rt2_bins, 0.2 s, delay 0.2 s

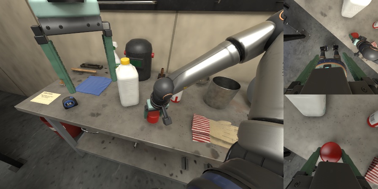R 378 -257 973, 30 -10 -95, -33 -94 -1, 65. L 344 -49 1259, 0 0 -100, 0 -100 0, 80. Camera 113 -42 1391, 66 -38 -64, -50 -87 0

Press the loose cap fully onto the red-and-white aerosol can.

0 128 128 128 128 128 128 79 128 128 128 128 128 128 0
